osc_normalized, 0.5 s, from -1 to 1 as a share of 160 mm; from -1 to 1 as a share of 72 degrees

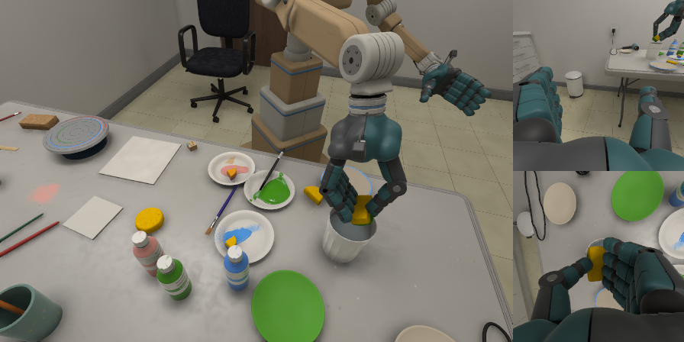R 789 -394 182, 39 -8 -92, -75 -61 -26, 19, tips 0 -26 181, 43 19 184, 14 19 184, -14 19 184, -43 19 184. L 558 319 98, 81 -58 -9, -58 -81 1, 156, tips 0 97 180, 43 -93 183, 14 -93 183, -14 -93 183, -43 -93 183. Camera 959 -724 589, -61 33 -72, 47 88 1

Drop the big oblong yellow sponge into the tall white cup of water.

[-0.016, -0.002, -0.044, 0.006, 0.004, -0.007, 0.55, 0.000, -0.070, 0.000, 0.000, 0.085, 0.006, 0.000, 0.085, 0.006, 0.000, 0.085, 0.006, 0.000, 0.085, 0.006, 0.001, -0.001, 0.000, 0.000, 0.000, 0.000, -1.00, 0.000, 0.000, 0.000, 0.000, 0.000, 0.000, 0.000, 0.000, 0.000, 0.000, 0.000, 0.000, 0.000, 0.000, 0.000]
